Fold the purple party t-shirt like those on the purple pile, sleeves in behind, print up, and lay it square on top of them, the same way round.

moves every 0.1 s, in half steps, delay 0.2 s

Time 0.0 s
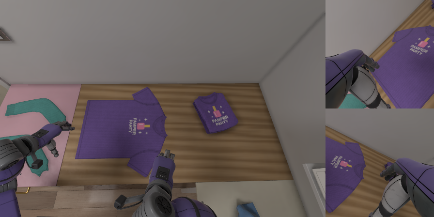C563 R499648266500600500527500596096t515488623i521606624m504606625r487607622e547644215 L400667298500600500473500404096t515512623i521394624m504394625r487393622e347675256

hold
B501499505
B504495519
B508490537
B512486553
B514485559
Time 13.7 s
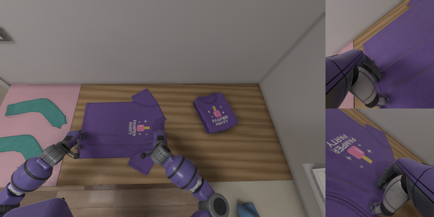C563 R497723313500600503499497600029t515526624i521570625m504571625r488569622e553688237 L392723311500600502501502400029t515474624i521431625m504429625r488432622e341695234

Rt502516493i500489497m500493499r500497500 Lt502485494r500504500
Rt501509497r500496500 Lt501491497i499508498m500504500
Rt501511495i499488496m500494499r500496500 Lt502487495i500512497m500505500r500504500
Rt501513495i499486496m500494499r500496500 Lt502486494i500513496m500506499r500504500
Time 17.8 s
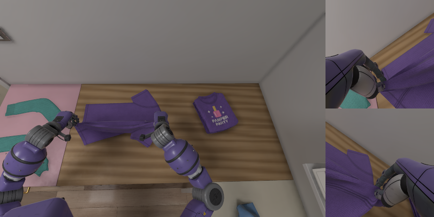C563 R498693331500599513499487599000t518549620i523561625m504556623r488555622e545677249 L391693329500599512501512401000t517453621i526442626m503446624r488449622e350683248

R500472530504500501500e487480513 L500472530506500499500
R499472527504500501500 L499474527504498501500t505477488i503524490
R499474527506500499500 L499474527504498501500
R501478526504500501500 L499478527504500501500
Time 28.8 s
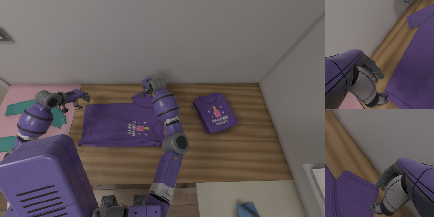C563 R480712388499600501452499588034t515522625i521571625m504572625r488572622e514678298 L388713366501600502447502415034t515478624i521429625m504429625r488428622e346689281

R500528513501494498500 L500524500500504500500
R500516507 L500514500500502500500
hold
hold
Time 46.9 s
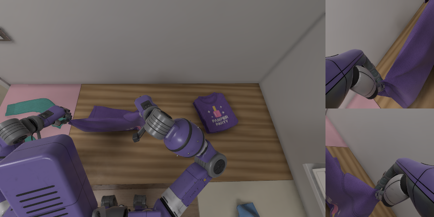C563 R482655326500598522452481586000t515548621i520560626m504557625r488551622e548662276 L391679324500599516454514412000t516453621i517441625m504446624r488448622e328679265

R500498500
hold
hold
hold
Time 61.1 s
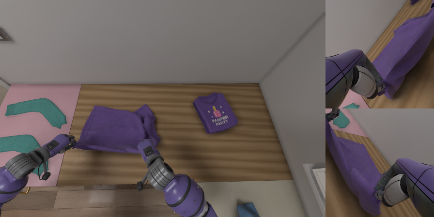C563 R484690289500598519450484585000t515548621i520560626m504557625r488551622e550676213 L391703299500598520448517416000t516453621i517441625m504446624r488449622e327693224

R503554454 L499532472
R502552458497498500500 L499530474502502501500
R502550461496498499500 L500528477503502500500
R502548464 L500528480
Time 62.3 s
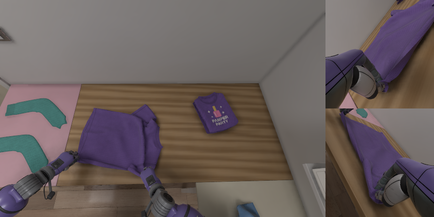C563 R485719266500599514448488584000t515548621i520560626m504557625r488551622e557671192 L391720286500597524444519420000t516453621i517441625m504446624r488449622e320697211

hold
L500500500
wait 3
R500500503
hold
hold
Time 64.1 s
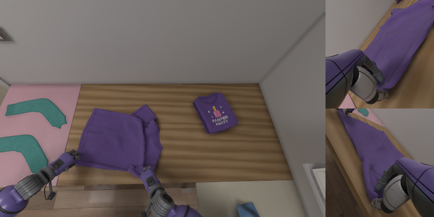C563 R485720266500599514448488584020t515529625i521564625m504564625r487564622e557671192 L391720286500597524444519420021t515471625i521436625m504436625r488436622e320697211

R500496500t500494500i500507500m500507500r500507500 L500496500t500507500i500493500m500493500r500493500
R500488500t500494500 L500490500500502500500t500506500i500494500
R500478500497500500500 L500484497497502500500
R500470503494498501500 L500478497494502501500
R501464506493498500500 L498472499493504500500
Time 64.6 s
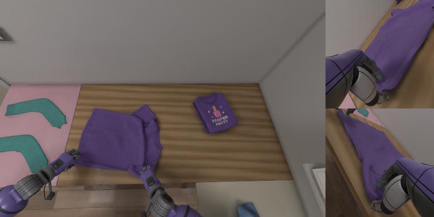C563 R485718266500599514448488584032t515524625i521570625m504571625r487571622e557671192 L391719286500597524443519420032t515477625i521430625m504430625r488429622e320696211

R500460507493498500500 L500468500492504501500
R500462507493498500500 L501466498490506500500
R499464512494496501500 L502466497490506500500e501478521
R497466518496494499500 L504466495492506501500
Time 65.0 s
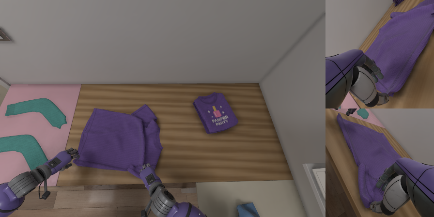C563 R485710266500600509447493584033t515523625i521571625m504571625r487571622e557672196 L391713285500598518441514421033t515477624i521429625m504429625r488429622e321693215

R495470526496492499500e487512540 L508468493492508501500
R493470535497492500500 L513468493492510501500
R490472543497492500500 L520468490493510500500
R488474551498492499500 L530470488494510501500
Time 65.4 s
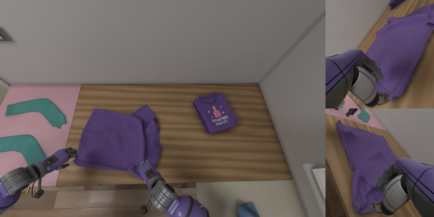C563 R485703271500600505442496582033t515523625i521571625m504571625r487571622e554674204 L392705283500599511436509423033t515477624i521429625m504429625r488429622e322689220

R486476557498492499500 L535472487494510501500
R484480563497494500500 L542476484493510500500
R484484566497494500500 L542480484493510500500
R483488568498494499500 L542482484494508501500
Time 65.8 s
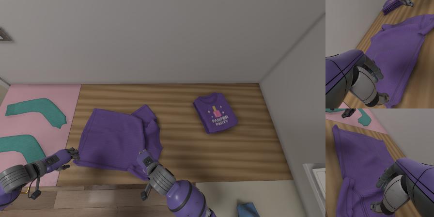C563 R482697282500600503438498578033t515523625i521571625m504571625r487571622e547679218 L399699280500600507431505428033t515477624i521429625m504429625r488429622e327688227

R483490565498494499500 L544484486494508501500
R485492562498494499500 L541488486494508501500
R487496556 L538492486496506499500
R487500546501498498500e474492531 L531492489497504500500
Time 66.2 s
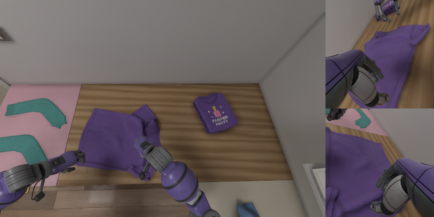C563 R478694297500600500434500575033t515523625i521571625m504571625r487571622e538679231 L408695277500600502426501433033t515477624i521429625m504429625r488429622e333686235

R491500531 L520496493
R496498515502498501500 L510498497498502499500
hold
L498500499500500500500
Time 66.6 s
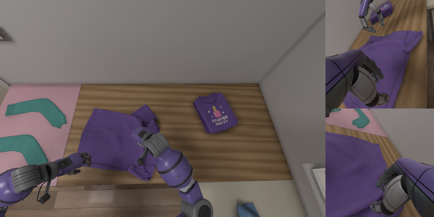C563 R476694305500600500433500574033t515523625i521571625m504571625r487571622e533678236 L414694275500600500424500435033t515477624i521429625m504429625r488429622e337686238

hold
L500500500 B501499500
B505494500
B511488500
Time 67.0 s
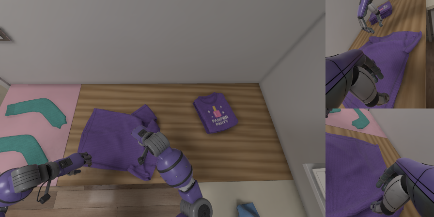C563 R476694306500600500432500573033t515523625i521571625m504571625r487571622e534678236 L414694275500600500424500435033t515477624i521429625m504429625r488429622e337686238

B516481500
B520476500
B524471500
B528468499
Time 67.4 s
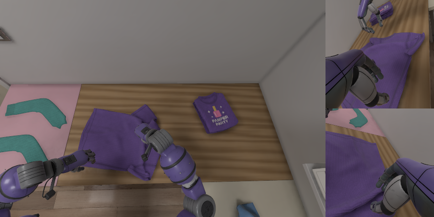C563 R482694311500600500432500574033t515523625i521571625m504571625r487571622e541678242 L420694280500600500424500435033t515477624i521429625m504429625r488429622e344686244

R502502501 B530466499
B530465500
B529465500
B528467500
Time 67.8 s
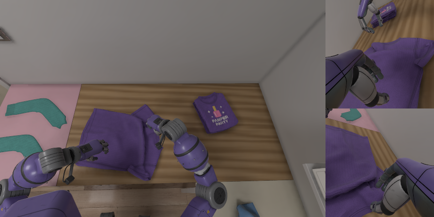C563 R497694323500600500432500574033t515523625i521571625m504571625r487571622e556679255 L434694292500600500424500435033t515477624i521429625m504429625r488429622e359686257

B526470500
B522474500
B519478500
B513485500
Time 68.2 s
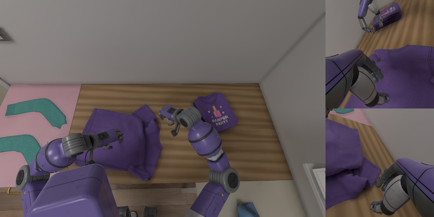C563 R511694335500600500432500574033t515523625i521571625m504571625r487571622e569679266 L448694304500600500424500435033t515477624i521429625m504429625r488429622e372686269

B508491499
hold
hold
hold
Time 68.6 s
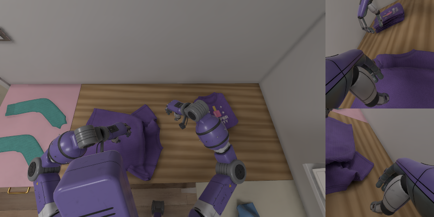C563 R517694340500600500432500574033t515523625i521571625m504571625r487571622e574679270 L454694310500600500424500435033t515477624i521429625m504429625r488429622e377686273

hold
hold
R491500505 L512500494
R480500510 L524500485500502500500
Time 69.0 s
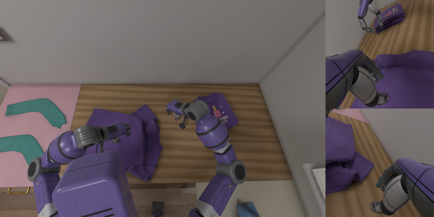C563 R516694340500600500432500574033t515523625i521571625m504571625r487571622e573679270 L454694309500600500424500435033t515477624i521429625m504429625r488429622e377686273

R471504515500502500500 L533502480500504500500
R467506517 L541504476500504500500
R463508519502502501500 L546506473500504500500
R461510521502504501500 L549508472501506498500
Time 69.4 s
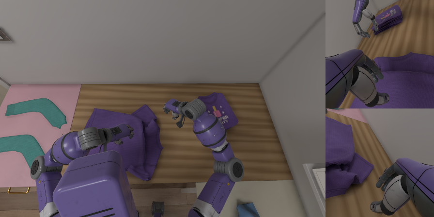C563 R512695342500600500433500574033t515523625i521571625m504571625r487571622e569679274 L460694306500600500423500437033t515477624i521429625m504429625r488429622e381687276

R460516522 L550512471501506498500
R459520521500502500500 L550516471501506498500
R461522521502504501500 L549520472500506500500
R464524520502504501500 L549522472498506499500
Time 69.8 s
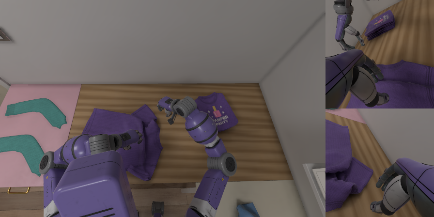C563 R503698347499600500434499576033t515523625i521571625m504571625r487571622e563680278 L471697300500600501420501440033t515477624i521429625m504429625r488429622e389689280

R465528519500504500500 L548526471501508498500
R468528518 L542526474501508498500
R473528515503502500500 L537526478500506500500
R477530513502504501500 L537530478500506500500
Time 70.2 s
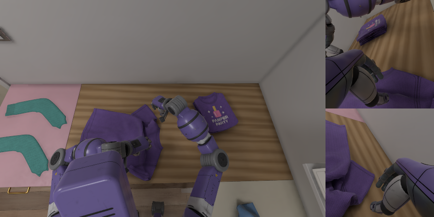C563 R495703352499600500437499577033t515523625i521571625m504571625r487571622e556682282 L481702293501600501417501444033t515477624i521429625m504429625r488429622e396692282

R483532512 L532534482
R484536511 L527538485500504497500
R487536507 L521540489
R491534505501502498500 L517540491500504500500
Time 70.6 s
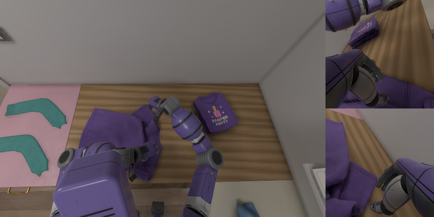C563 R491710355499600501438499579033t515523625i521571625m504571625r487571622e553686282 L488708289501600501415501447033t515477624i521429625m504429625r488429622e401697282

R494528505 L513534493
R495524504 L510528493
R496514502 L505516496
L501504498
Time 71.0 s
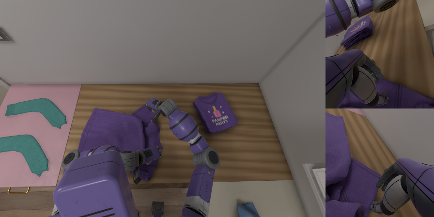C563 R489717356499600501439499579033t515523625i521571625m504571625r487571622e551688282 L492717287501600501414501449033t515477624i521429625m504429625r488429622e403701280

hold
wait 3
R499502502 L499504502
R496506502 L497508500
R496510502e500498500 L494510501
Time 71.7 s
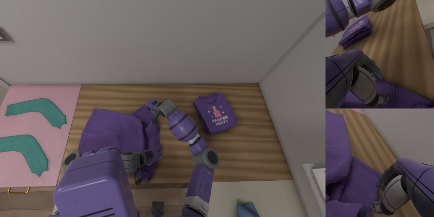C563 R489718356499600501439498579033t515523625i521571625m504571625r487571622e551689282 L492718287501600501414502449033t515477624i521429625m504429625r488429622e402702280

R496512502 L494512501
R496514505 L496514502
R498516503 L497514500
R499514502 L499514502
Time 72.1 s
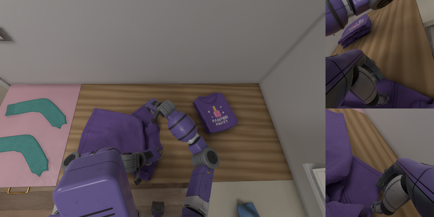C563 R488720357499600501439498579033t515523625i521571625m504571625r487571622e550689282 L491720287501600501414502449033t515477624i521429625m504429625r488429622e401703278

R500512500 L500512500
R500510500 L500510500
R500508500 L500508500
hold
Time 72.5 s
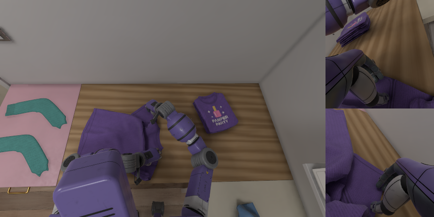C563 R487723357499600501439499579033t515523625i521571625m504571625r487571622e550690282 L491723287501600501414502449033t515477624i521429625m504429625r488429622e400705277

L500506500
Rt500502500i500498500m500497500r500498500 Lt500498500i500502500m500503500r500502500
Rt500506499m500499500r500495500 Lt501495500m500501500r500506500
Rt501513497i500494499m500497499 Lt501487498i500506499m500503499
R499506502t502519495i500491498m500496498r500496500 Lt502480495i500509498m500505499
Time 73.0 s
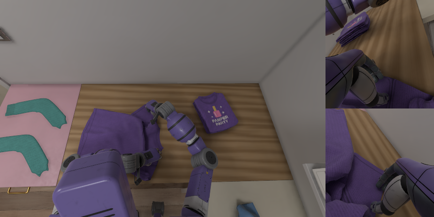C563 R487723357499600501439499579032t515523625i521570625m504570625r487570622e550690282 L491723287501600501414502449032t514477624i521430625m504430625r488430622e400705277

Rt502518495i500491498m500495499 Lt502480494i500510497m500506498r500502500
Rt502520492i499488496m500493498r500498500 Lt502482493i500511497m500507498r500503500
Rt501513495i499492497r500497500 Lt501491497i500507498m500504499r500503500
Rt500506499i500494499m500496500r500497500 Lt500499500i500502500m500502500r500503500
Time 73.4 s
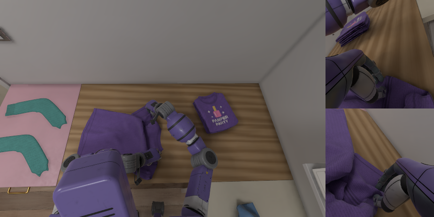C563 R487724357499600501439499579006t517542620i521561623m504565624r487565622e550691282 L491724287501600501414502449005t516457620i521440623m504436623r488435622e400705277

Rt501509497i500492498m500497500r500497500 Lt501496499i499505499m500503500r500503500
Ri500491498m500497500r500497500 Lr500503500
R500502500t501514494i499487496m500494499r500497500 Lt502487495i499510497m500506499
Rr500497500 Li500509497m500505499r500502500
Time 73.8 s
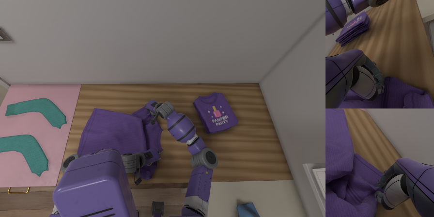C563 R487724357499600502439498579000t517545620i521561624m504561623r487562622e550691282 L491724287501600501414502449000t516453619i521443623m504439623r488439622e400705277

Rt502518492i500485495m500494498r500497500 Lt502487494i500511496m500505499r500502500
Rt502519491i500483494m501494498 Lt503487493i500513495m500505499r500503500
Rt502520490r500498500 Lt503486493i499514495r500503500
Rt502520490i499482494m501494498r500498500 Li499515495m500504499r500503500
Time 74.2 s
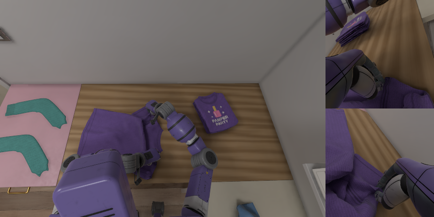C563 R487723357499600502439498579000t517546620i521560625m504558624r487558622e550690282 L491724287501600501414502449000t516449618i521443624m504445622r488443622e400705277

Ri499482493m500493497 Lt503486493i499515494m500504499
Rt502521489i499481493r500498500 Lt503485492i499516493m500505498r500502500
R500500500m500493497 L499500502t504484492i499516493r500502500
R500494500500500500500 L499492502t504484492
R500486500t502522489i498481492m500493497r500499500 L499484502501500498500i500517493m501505498
R500478503502500501500 L502476501r500501500
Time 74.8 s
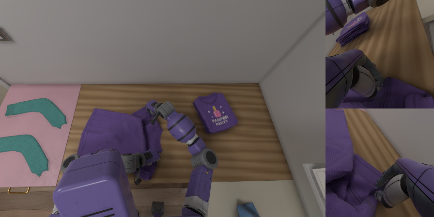C563 R487723357499600502439498579000t517546621i522560625m504557624r487555622e550690282 L491723287501600501414502449000t515448619i520443624m504446623r488446622e400705277

R500472503m501493497r500499500 L500472503t504484491
R500470503502500501500i497480492m501493497 L500470503501502498500t500509506i502503501m500501503r500505500
R500468507t502522488r500499500 L500466503m500501502r500505500
R500466510502502501500 L502462504i502505500m500502501r500501500e505472516
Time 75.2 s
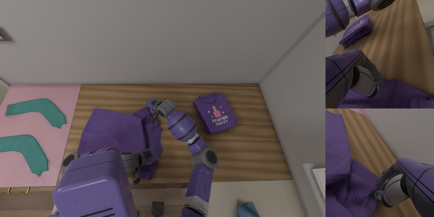C563 R487717357498600503439497579000t517547621i523560626m504556624r487554622e550688283 L491717287503600502414503449000t515449620i519442625m504446624r488448622e401702279

R500466510502502501500 L502464504t500501500i500506498
R499468512502502501500m501492497 L502464507500502500500t502485494i499511496m500505498
R498468516i498479491 L502464507t504473486i499516492m500508496
R497470518502500501500 L504466505500502500500t505469483i498519491m501509495
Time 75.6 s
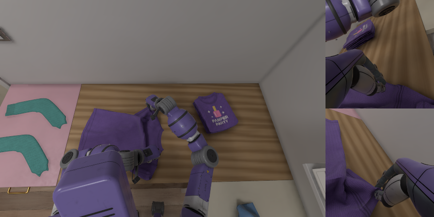C563 R487710360497600504440495580000t517547621i522560626m504556624r487553622e549685284 L491709289503600502413504450000t515455624i521446625m504448625r488449622e402696282

R498472519503500502500r500499500 L504466505500502500500
R498474519 L504470505t504476486i495516492
R499478517502502501500 L504474505500502500500
R499484514 L504480505
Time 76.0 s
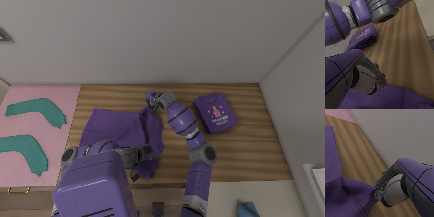C563 R487704364496600505440494580000t517547621i522560626m505556624r487553622e546681286 L492702290503600502413504452000t515447621i525451624m505449624r488449622e404692285

R498492509 L502488504t503483490i495508496m500508496
hold
R500498500
Lt503485491i496509495
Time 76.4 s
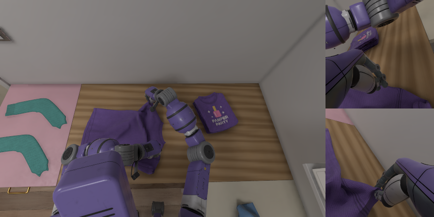C563 R486702366496600505441493580000t517547621i522560626m505556624r487552622e544679287 L493699291503600502412504452000t516441618i524454622m504450624r488449622e405690286

Li496510495
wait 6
R500502500t501519490i498481492m500493497 L502504501500498500500t503489493i497510495m500506497
R501504498t501517492i498483494m500494498 L504510501500494500500t502501499i498503498m500501499r500498500
R501504498t501515493i498484494m500495498 L507516500499490502500t501520505i499492502m500492501r500493500
